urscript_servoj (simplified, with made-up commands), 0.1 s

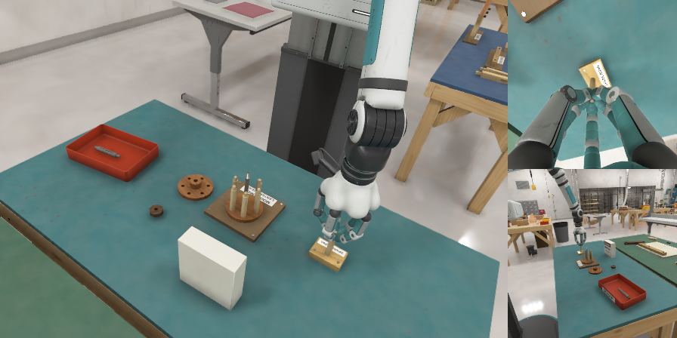R joints -30 61 92 -1 28 -66, 537 272 89, 0 -1 -100, -12 99 -1, 4, tips 0 -10 146, 9 -3 147, 6 8 146, -6 8 146, -10 -3 145. Torso joints 807. Camera 1054 316 617, -70 -32 -63, -49 87 10
servoj([-0.5182, 1.0567, 1.6046, -0.0088, 0.4810, -1.1603])
rq_move(249)
set_thumb([0.000, -0.010, 0.146])
set_index([0.009, -0.003, 0.147])
set_middle([0.006, 0.008, 0.146])
set_ring([-0.006, 0.008, 0.146])
set_little([-0.010, -0.003, 0.145])
set_torso([0.807])

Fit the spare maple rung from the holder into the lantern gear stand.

servoj([-0.5198, 1.0277, 1.6226, -0.0090, 0.4914, -1.1586])
rq_move(255)
set_thumb([0.000, -0.003, 0.142])
set_index([-0.001, 0.000, 0.141])
set_middle([0.002, 0.002, 0.142])
set_ring([0.001, -0.002, 0.140])
set_little([-0.004, -0.002, 0.141])
